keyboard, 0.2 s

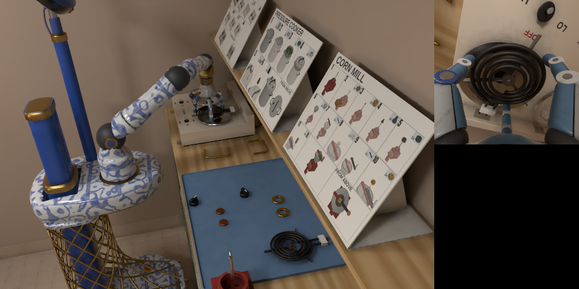R -108 927 1843, 0 100 0, -15 0 99, 131, tips 0 -66 149, 63 38 147, -69 40 146. Base. Camera 1034, -4 52 86, 100 8 0

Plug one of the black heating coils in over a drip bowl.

> d12 f5 s1 k1 x15 thumb -1 0 0
